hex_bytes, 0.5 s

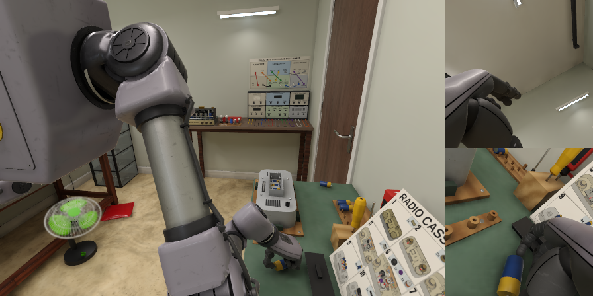R 161 573 502, 0 100 0, 99 0 15, 37, tips 16 11 115, 24 82 116, 5 43 74, -11 40 66, -27 38 60. L -546 209 734, 33 16 93, 1 98 -18, 96, tips 15 12 123, 26 -105 124, 5 -106 125, -16 -106 122, -40 -102 103. Base. Camera 590, -1 35 94, 100 4 0

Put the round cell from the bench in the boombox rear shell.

800800800800800800DE08058697C97F878D7BD8007F97E68018077E58008007E5800800800800800800000800800800800800800800800800800800800800800800800800800
